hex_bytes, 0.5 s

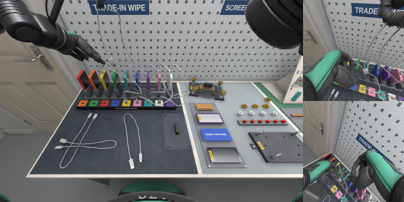R -153 64 423, -20 98 -7, -35 -1 94, 0, tips 18 40 107, 19 53 108, 7 44 64, -10 43 57, -22 42 52. L -198 205 401, 50 82 28, 53 -4 -84, 25, tips 15 -19 124, 15 -75 126, 6 -44 74, -10 -40 66, -22 -39 59. Base. Head 0 43. Camera 488, 0 74 67, 100 0 0

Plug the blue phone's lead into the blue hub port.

800800800800800800FFF8008008008008008008008008008008008008008008005D899969479880E92DBB7800800800800800800800800800800800800800800800800800800800800
